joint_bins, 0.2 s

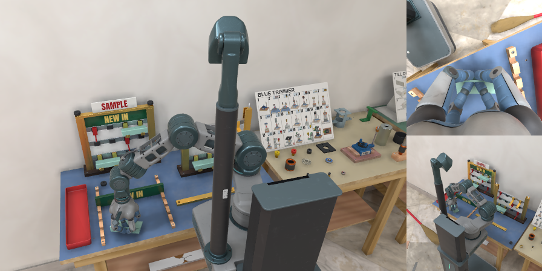R joints 14 -99 58 76 0 45 61, 264 431 40, 0 0 -100, 92 40 0, 9, tips 0 -13 156, 13 0 157, 0 14 156, -14 0 157. Torso joints 596. Base. Camera -700 415 1096, 80 -24 -55, -28 -96 2

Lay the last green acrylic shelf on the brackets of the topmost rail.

142 118 112 144 130 129 117 0 128 128 128 128 128 128 128 128 128 128 128 128 128 128 128 128
